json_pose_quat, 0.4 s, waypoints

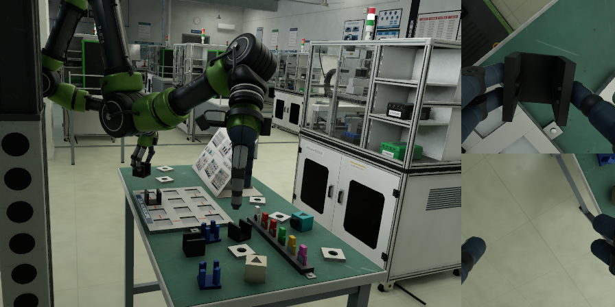R 288 -619 303, 0 0 -100, 46 89 0, 90, tips 0 -54 146, 12 53 147, -12 53 147. L 268 276 91, -15 15 -98, 68 73 1, 47, tips 0 32 145, 12 -32 147, -12 -32 147. Base. Camera 16 -1213 530, 38 89 -24, 93 -37 7
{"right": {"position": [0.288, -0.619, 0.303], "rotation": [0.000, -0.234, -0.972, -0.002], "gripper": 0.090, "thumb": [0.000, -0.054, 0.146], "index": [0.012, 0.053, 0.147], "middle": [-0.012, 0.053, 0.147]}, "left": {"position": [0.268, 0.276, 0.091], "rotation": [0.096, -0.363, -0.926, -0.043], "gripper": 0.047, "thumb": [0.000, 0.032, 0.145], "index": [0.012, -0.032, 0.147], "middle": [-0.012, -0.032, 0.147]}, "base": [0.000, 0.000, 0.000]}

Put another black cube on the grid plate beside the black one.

{"right": {"position": [0.288, -0.618, 0.304], "rotation": [0.000, -0.234, -0.972, -0.001], "thumb": [0.000, -0.054, 0.145]}, "left": {"position": [0.272, 0.117, 0.114], "rotation": [0.084, -0.573, -0.813, -0.061], "gripper": 0.032, "thumb": [0.000, 0.018, 0.143], "index": [0.012, -0.021, 0.145], "middle": [-0.012, -0.021, 0.145]}}
